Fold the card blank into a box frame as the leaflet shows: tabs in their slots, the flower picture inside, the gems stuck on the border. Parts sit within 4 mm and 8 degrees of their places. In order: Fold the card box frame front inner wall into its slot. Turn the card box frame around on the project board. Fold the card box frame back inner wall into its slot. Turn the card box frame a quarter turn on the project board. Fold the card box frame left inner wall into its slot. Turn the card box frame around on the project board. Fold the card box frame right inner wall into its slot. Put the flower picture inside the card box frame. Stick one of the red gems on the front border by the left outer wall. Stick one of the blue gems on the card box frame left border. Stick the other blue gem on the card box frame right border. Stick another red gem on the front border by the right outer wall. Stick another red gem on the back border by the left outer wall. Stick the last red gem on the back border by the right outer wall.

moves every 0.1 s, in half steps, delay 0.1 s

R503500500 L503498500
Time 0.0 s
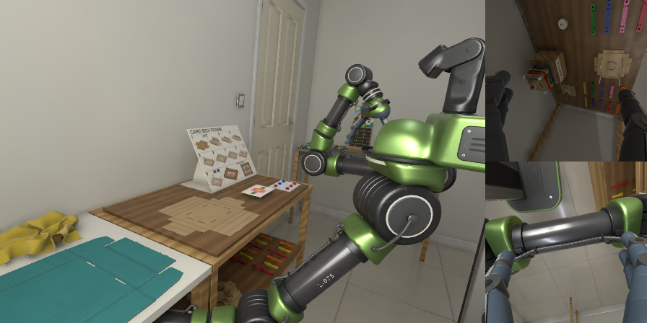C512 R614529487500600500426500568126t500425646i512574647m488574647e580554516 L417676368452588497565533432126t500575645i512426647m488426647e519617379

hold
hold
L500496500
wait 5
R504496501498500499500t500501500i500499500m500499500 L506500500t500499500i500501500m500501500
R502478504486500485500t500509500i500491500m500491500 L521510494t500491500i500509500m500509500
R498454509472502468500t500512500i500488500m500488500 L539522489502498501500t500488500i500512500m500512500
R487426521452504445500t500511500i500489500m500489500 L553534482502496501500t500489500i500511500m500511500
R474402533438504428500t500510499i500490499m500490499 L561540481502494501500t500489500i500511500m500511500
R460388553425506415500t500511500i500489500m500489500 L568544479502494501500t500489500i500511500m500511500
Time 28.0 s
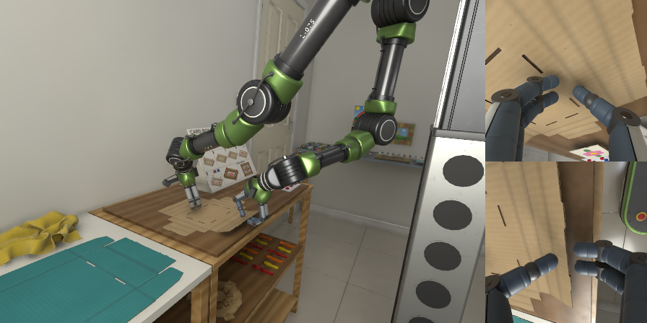C512 R510595462473595516582531452017t500482630i512516631m488516630e611515479 L463594489525595516466494594016t500517646i512483646m488484647e514500419

hold
hold
R496502502
R493504503 Li500494504
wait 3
R493514503
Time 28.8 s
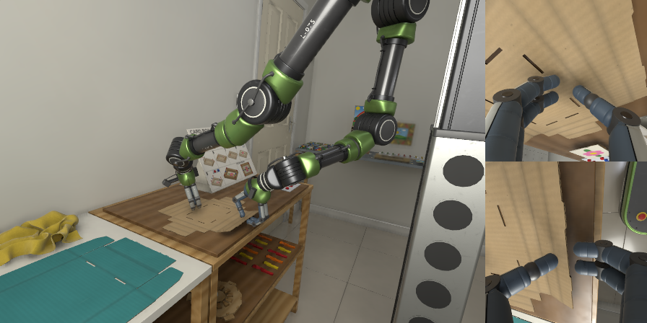C512 R510595462473595516582531452017t500482630i512516631m488516630e611515479 L463594489525595516466494594016t500517646i512484647m488484647e514500419

R490524505
R485524509502500501500
R482516510
R485512509494500491500
R489510507488500478500
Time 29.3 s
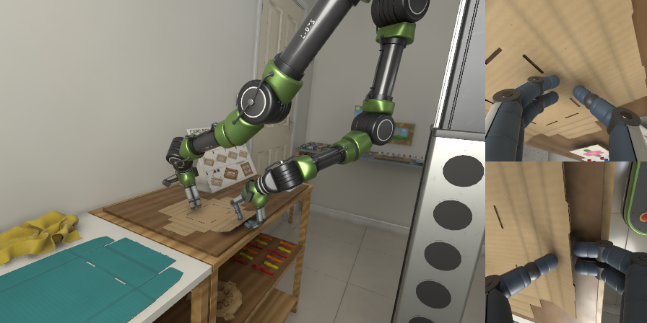C512 R508598463473595516582531452018t500482630i512517631m488517631e609515478 L463594489525595516466494594016t500517646i512484647m488484647e514500419

R491512506481500467500m500499500
R494512506477500462500
R495512504476500459500i500498500m500498500 Li500494503
R498512503475500458500i500497499
R498512503476498459500t500500501m500497498
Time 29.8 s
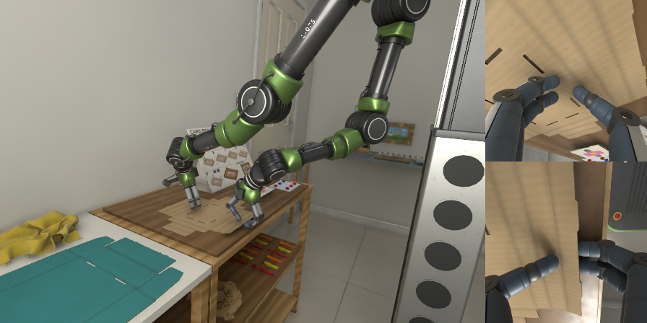C512 R508599463495600503586506450019t500484627i512519632m488519632e603515477 L463594489525595516466493594016t500517646i512484646m488484647e514500419

R498510503476498459500t500501501i500495497m500495497 Li500493504
R495506504479498463500t500503500i500493496m500493496
R491502506480500464500
R487498509481500467500i500492496m500492496
R481496512481500467500
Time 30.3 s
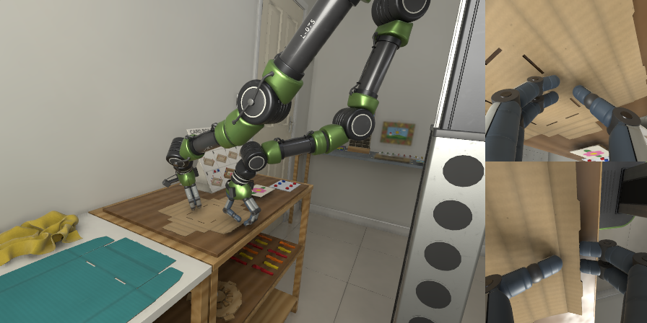C512 R507599463520597488584477451015t500488625i512520632m488520632e591512476 L463594489525595516466493594016t500517646i512484646m488484647e514500419

R478496512483500470500i500493496m500493496
R474496515485500474500t500497503m500493497
R473496516i500493497
R476496516495500492500t500494505i500495498 Li500493505
R479498515501500503500m500496498 Li500493505
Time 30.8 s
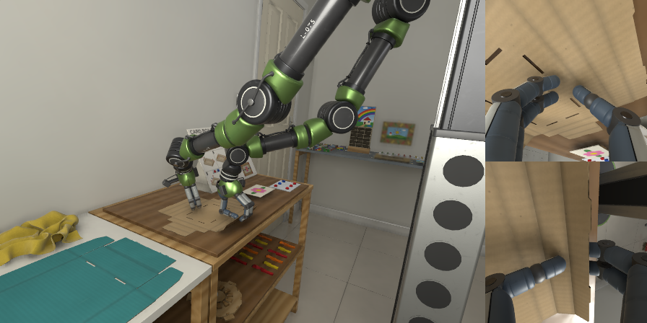C512 R504598465536591479579459454011t500491623i512518631m488519631e578508477 L463594489525595516466493594016t500517646i512484646m488484647e514500419

R480500513504500509500t500494505i500496499m500496499
R484502511508500514500i500497499m500497499
R485504509509500515500
R489504507509500513500t500498501m500498499
Ri500498499
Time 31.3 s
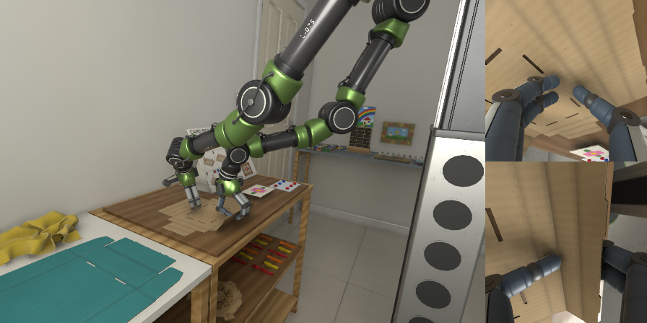C512 R502598467529594483581466453015t500486628i512518631m488518631e579508477 L463594489525595516466494594016t500517646i512484646m488484647e514500419

hold
hold
hold
R504496498508500514500
R513490491516500527500
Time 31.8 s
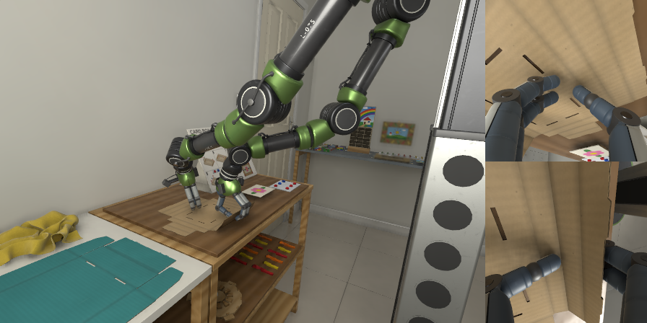C512 R501598467526595485582470452016t500485628i512518632m488518631e580509477 L463594489525595516466493594016t500517646i512484646m488484647e514500419

R523488486521498534500t500498501 Li500493505
R526486485520498536500 Li500493505
R523490486520500539500i500499499
R519494488520500539500
R516502489517500530500
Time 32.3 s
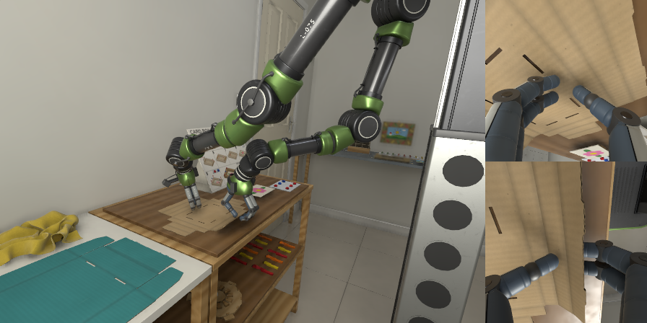C512 R505596465502600499586498450016t500483629i512516631m488516631e597514476 L463594489525595516466494594016t500517646i512484647m488484647e514500419

R514506492
R509514494499500497500
R507518497490500482500
R504516498488500481500
hold
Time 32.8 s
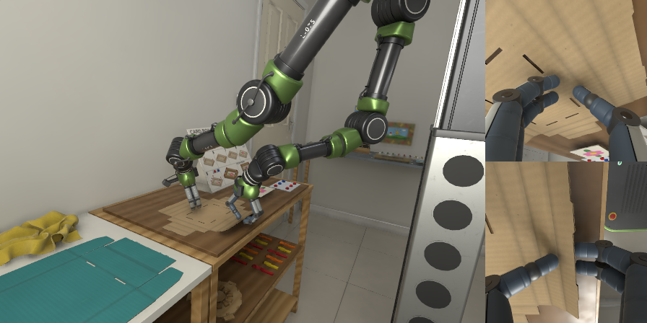C512 R508597463498600502586503450016t500483629i512516630m488516630e602515477 L463594489525595516466494594016t500517646i512484647m488484647e514500419

hold
Rt500500501
Rt500500501
hold
hold
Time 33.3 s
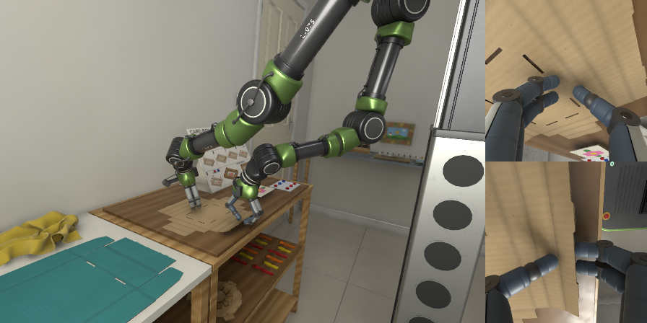C512 R508598463501600500587499450017t500483629i512517631m488517631e601514477 L463594489525595516466494594016t500517646i512484647m488484647e514500419

R500502500505500510500
R503502499512500522500t500500501
R503504499516500527500
R500506500514500523500
R494508501
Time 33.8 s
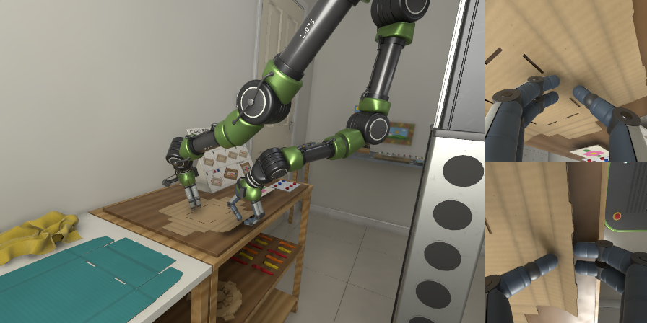C512 R508598463490599506586512450017t500482630i512516630m488516630e604515477 L463594489525595516466494594016t500517646i512484647m488484647e514500419

R491510504501500503500
R492514505493500489500
R495514504488500478500
R497516501481500467500
R500516500476500459500
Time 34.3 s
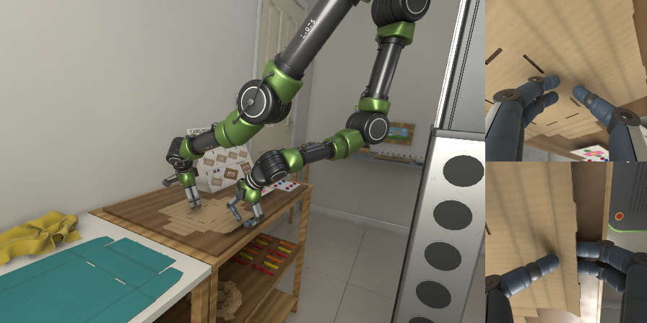C512 R508599463493600504586508450017t500484629i512518631m488518631e604515477 L463594489525595516466493594016t500517646i512484647m488484647e514500419

R501516498474500455500 Li500491505
R503516499472498454500t500498502i500498499m500498499
R500514500473498452500t500501501i500495498m500495498 Li500492504
R498512503473500452500t500504500i500492496m500492496 Li500492504
R498510503480500464500t500506499i500489494m500489494
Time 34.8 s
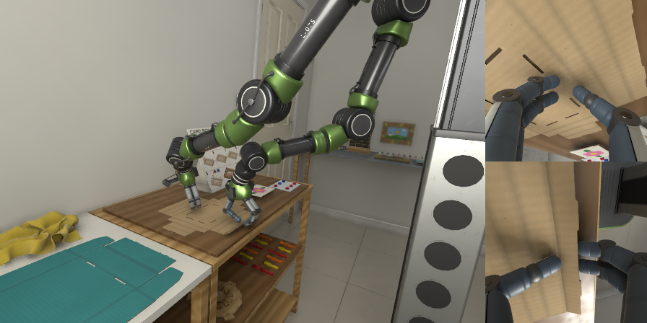C512 R508600463522597488584475452015t500487624i512520632m488519632e591512476 L463594489525595516466493594016t500517646i512484647m488484647e514500419

hold
Rt500501502i500490495
Ri500491496m500491496
Rt500499502i500492496m500492496
Rt500499502
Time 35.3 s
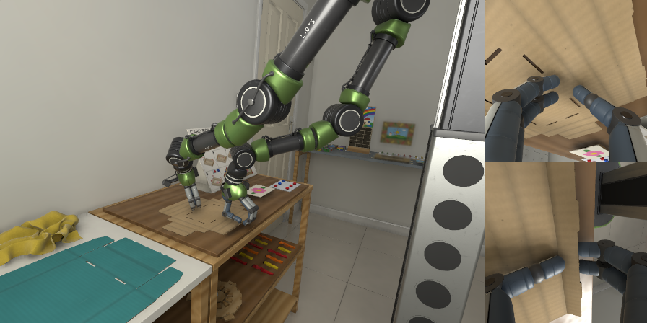C512 R508600463532593482580463454011t500490623i512518631m488518631e583510476 L463594489525595516466493594016t500517646i512484646m488484647e514500419

hold
R501506503495500492500t500502501i500490495m500490495
R501506503491500485500t500504499i500488494m500488494
R498504503488500478500t500505499i500487494m500487494
R494502506486500477500
R487500509488500481500
R483496513491500485500
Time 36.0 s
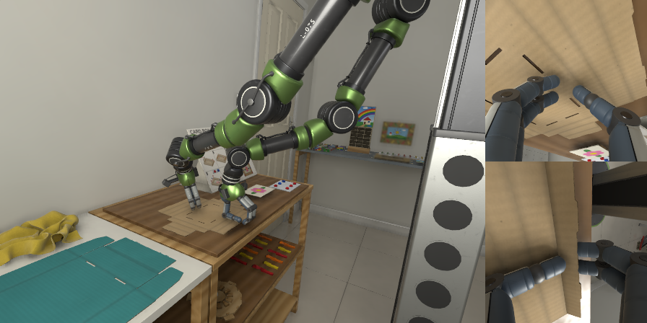C512 R508600463540589477577454456007t500492622i512516631m488516631e577507477 L463594489525595516466493594016t500517646i512484646m488484647e514500419

R483496513t500501503i500492496m500492496
Rt500498504i500494497m500493497
Rt500496505i500496498m500496498
Rt500495505i500497499m500497499
Rt500493505i500498499m500498499
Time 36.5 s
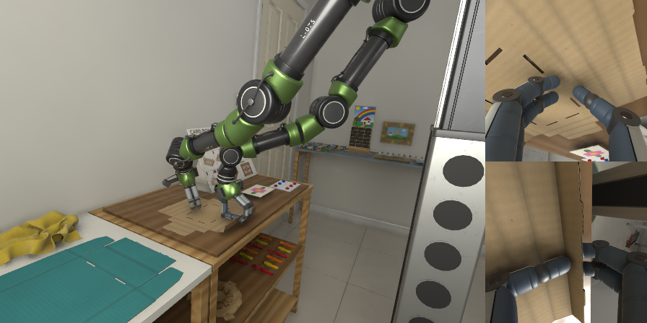C512 R506599464546585474574447457000t500495622i512513630m488513630e570504477 L463594489525595516466493594016t500517646i512484646m488484647e514500419

Rt500493505i500498499m500498499
Rt500492506i500498499m500498499 Li500491505
R495502504500500500500t500492506i500498499m500498499
R504498498505500510500
R514492492512500522500
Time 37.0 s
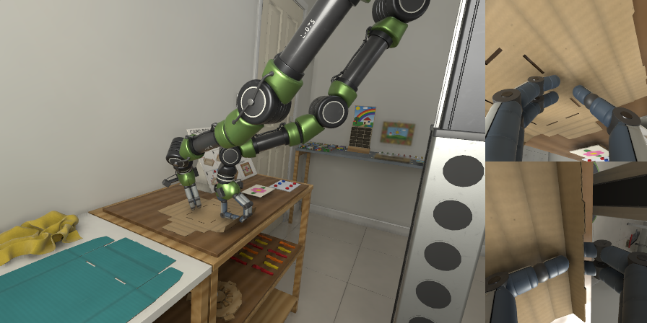C512 R506599464545585474574448457005t500494624i512515632m488515632e570504477 L463594489525595516466493594016t500517646i512484646m488484647e514500419

R522488488517500532500t500493505
R525488487521500537500
R521492489521500537500t500498502
R514496492519500533500t500501500i500498499m500498499
R508498495512500522500t500505497i500497499
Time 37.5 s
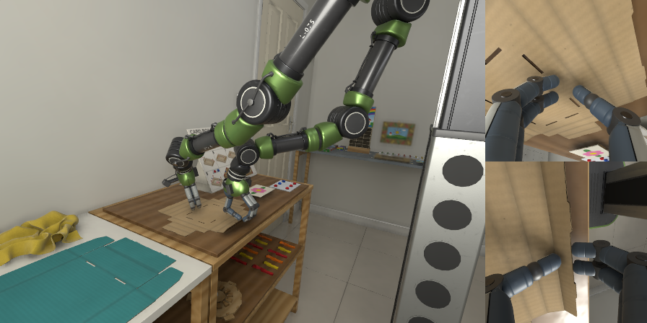C512 R509597463526595485582470452012t500485629i512514631m488514631e589512476 L463594489525595516466494594016t500517646i512483646m488484647e514500419

Rt500500501i500499500
hold
Rt500498502
hold
hold
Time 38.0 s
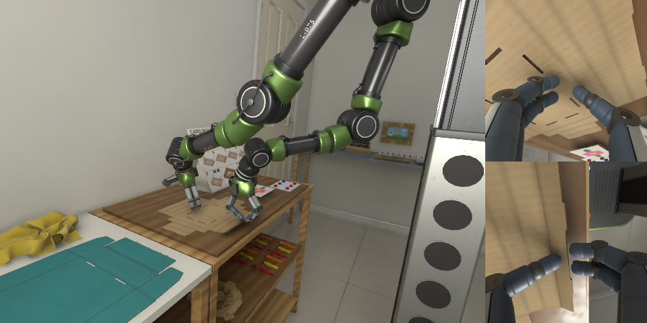C512 R509596462516598490585481451009t500486630i512512630m488512630e595513476 L463594489525595516466494594016t500517646i512484646m488484647e514500419

R492504505504498505500
R485506509506498509500
R478502512505500510500
R474498515505500508500
R477496514i500499500m500499500
Ri500497499
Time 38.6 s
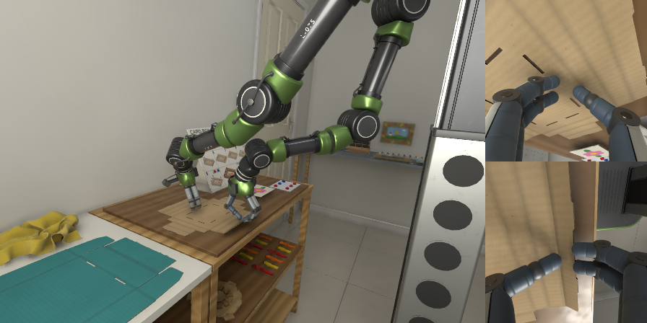C512 R507596464512599493586486451012t500486630i512515631m488515631e596513476 L463594489525595516466493594016t500517646i512484646m488484647e514500419

Ri500495499m500495499
Ri500494498m500494498
Ri500493498m500493498 Li500490505
Ri500492497m500492497
Ri500491497m500491497
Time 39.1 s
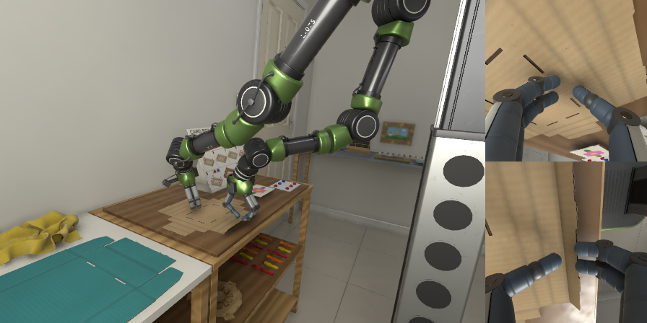C512 R506596464511599494586487451014t500486630i512517632m488517632e595513476 L463594489525595516466493594016t500517646i512485646m488484647e514500419

hold
Ri500491497m500491497
Ri500491496m500491496 Li500489505
hold
Ri500491496
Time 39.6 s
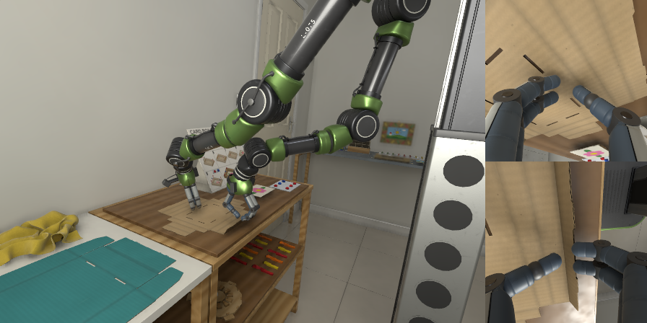C512 R506596464511599494586487451011t500486630i512514631m488514631e595513476 L463594489525595516466493594016t500517646i512485646m488484647e514500419

Rm500492497
hold
hold
Ri500496499m500496499
Rm500498500
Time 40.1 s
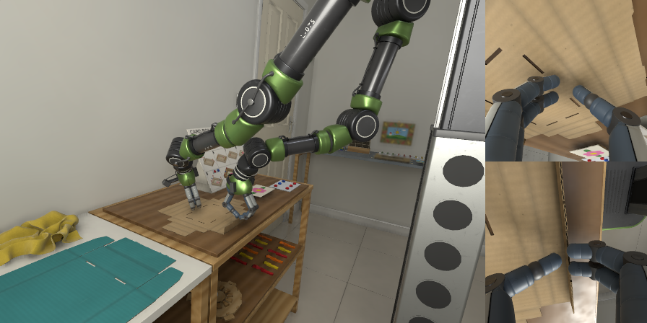C512 R506596464511599494586488451006t500486630i512509629m488509629e595513476 L463594489525595516466493594016t500517646i512484646m488484647e514500419

Ri500499500m500499500
Ri500500501m500500501
R492504505i500501501m500501501
R486500508i500501501m500502501
R485500509i500501501m500502501
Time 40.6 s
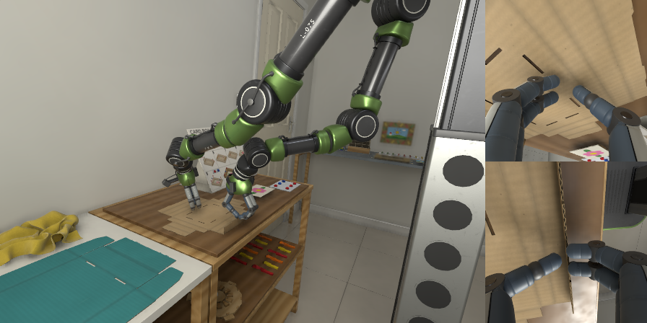C512 R505596465511599494586488451006t500486630i512509629m488509629e595513476 L463594489525595516466493594016t500517646i512484646m488484647e514500419

Ri500501501m500501501
hold
Rm500500501
hold
R497502501 L497502501500500500500
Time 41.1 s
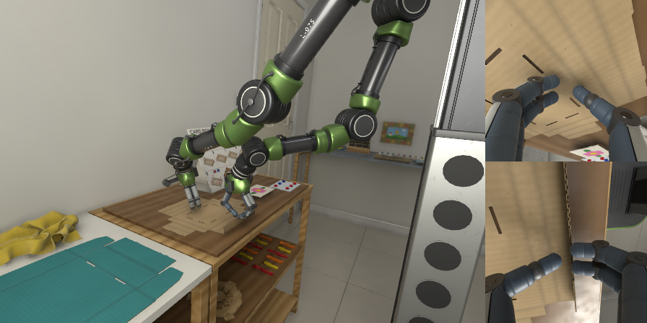C512 R504595465511599494586488451010t500486630i512513631m488513631e593513476 L463594489525595516466493594016t500517646i512484646m488484647e514500419

hold
hold
Li500491503
Li500493502
Li500494501
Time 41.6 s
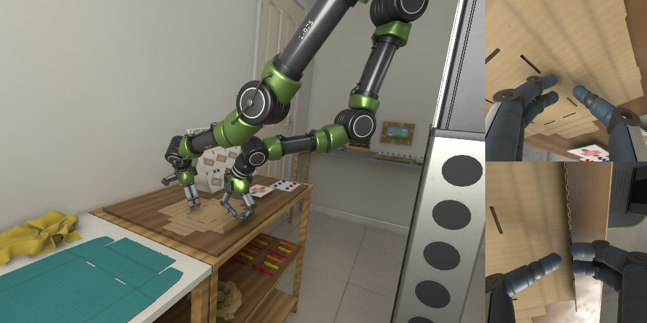C512 R504595466511599494586487451010t500486630i512513631m488513631e594513476 L462593490525595516465494594018t500517646i512481649m488484647e515500419

Rm500498500 Li500495501
Ri500498500
Li500496501
R499502502 L508514495i500497500
R498504503 L513528491503504499500
R492504505498500496500i500497500 L515534488i500498500
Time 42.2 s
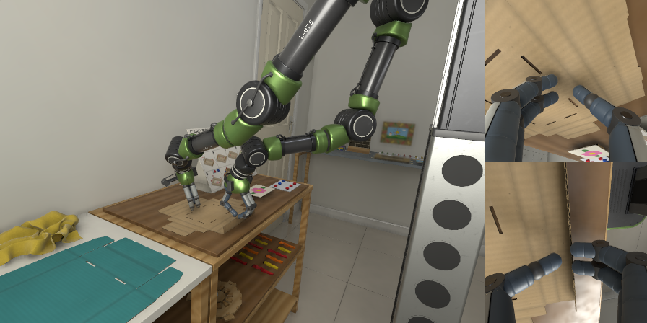C512 R504595465511599494586487451010t500486630i512513631m488513631e594513476 L462594489525595516465494594017t500517646i512481647m488484647e515500418

R486506510494502491500 L514532490503504499500
R481508512491502487500i500497499
R480512513491500485500m500498499 Li500494506
R481512512492500486500 Li500493507
Li500489506
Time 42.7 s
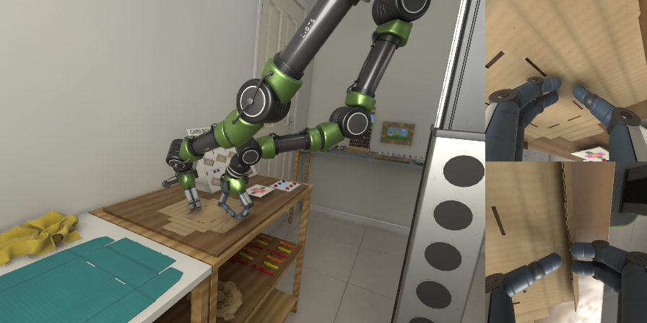C512 R502596466518598490585480451010t500486630i512513631m488513631e588512476 L463595488525595516466493594015t500517646i512486642m488484647e514500419

R491506506496500495500 Lt500496498i500494504m500503498
Lt500493497i500497503m500505498
Lm500505498
Lt500493498i500500504m500506499
Lt500495498i500500504m500505499
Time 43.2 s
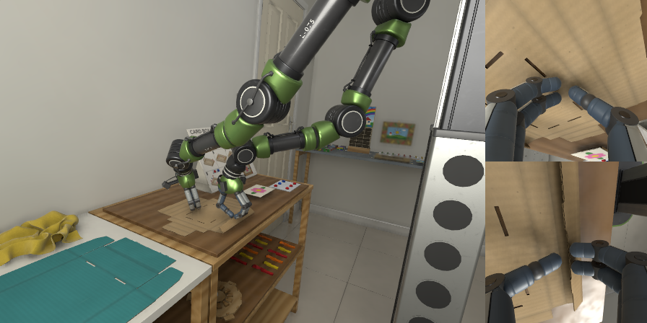C512 R501596467521597488584476451009t500486630i512513631m488513631e585510477 L463596488525595516466493594007t500511643i512486641m488488645e514500419

R498502503t500497500i500501500m500501500 Lt500497499m500503499
R499498502502500501500t500493500i500506500m500507500 Lt500509503i500497507m500494502
R501492498502500504500t500497500i500503500m500504500 Li500497508
R508490495507500511500t500491500i500512500m500512500 Lt500508503i500496509m500493502
R515492491511500521500t500497500i500506500m500506500 Lt500505502
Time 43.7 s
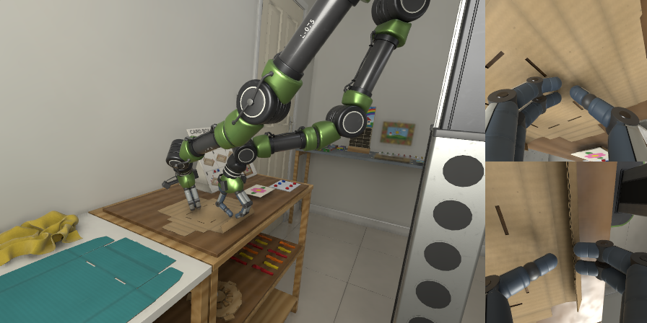C512 R501595467519597489584478451019t500482630i512517631m488517631e585511476 L463595488525595516466493594011t500515645i512486642m488486646e514500418

R521500489516500527500t500491500i500513499m500513499 Lt500502500i500496508
R521508489517500532500t500497500i500504500m500503500 Lt500501500i500495508
R514514492521500537500t500492500i500507500m500506500 Li500494508
R507520497522500540500i500503500 Lt500499500i500493508
R499520502522500540500
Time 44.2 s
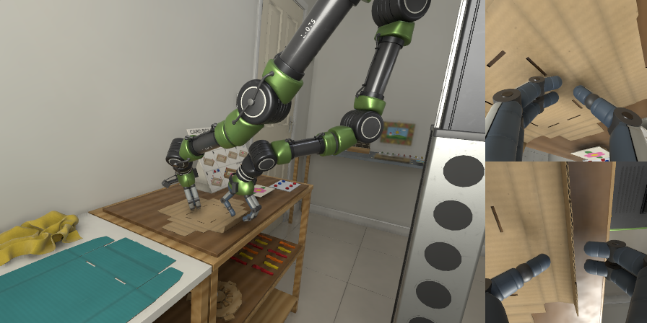C512 R505596465498600502586502450038t500472630i512528630m488528630e598514477 L463595488525596516466493594015t500518645i512487645m488484647e514500418

R492518505521500537500i500501500 Li500492507
R486514508517500530500
R479510511510500518500 Li500491507
R475506513
R473504516500500500500 Li500490507
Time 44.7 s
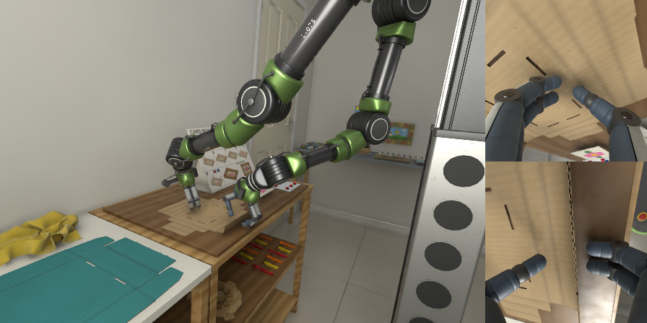C512 R503598466477596514583527451044t500469630i512530630m488530630e604515477 L462594488525596516466493594015t500517645i512486646m488484647e514500419

R479506515496500495500
R485506509494500491500 Li500489506
R491504506491500485500i500500501
R492498505489500479500 Li500488506
R491494506485500472500i500499501
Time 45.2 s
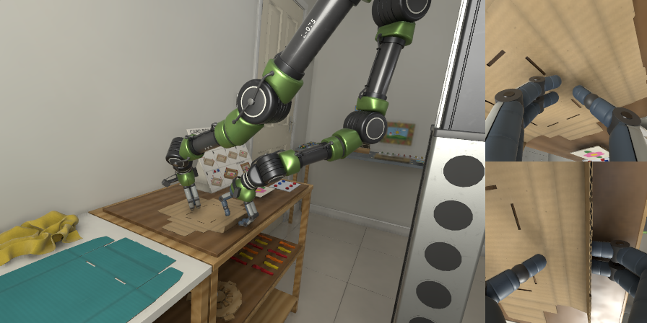C512 R500598467482598510584521451044t500469630i512531631m488531630e601514476 L462594488524596516466493594015t500517645i512486646m488484647e514500419

R490488508481500467500 Li500488506
R484486511479500463500i500498500m500498501 Li500488506
R478484512477500462500m500498500
R472484515477498462500i500498499 Li500487506
R467486519480498468500i500497499
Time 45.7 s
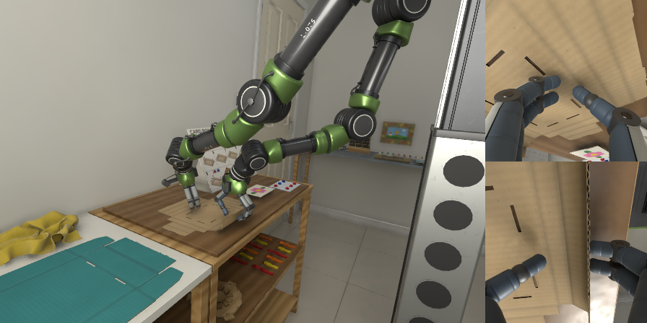C512 R499596468505600497586494449045t500469630i512531632m488532632e592513476 L462594488524596516466493594015t500517645i512485647m488484647e514500419

R463492521489498484500m500496499
R460498522500500500500i500495498
R462502523509500515500m500494499 Li500486506
R466508521515500526500i500494498
R470512517517500530500i500494498m500493498
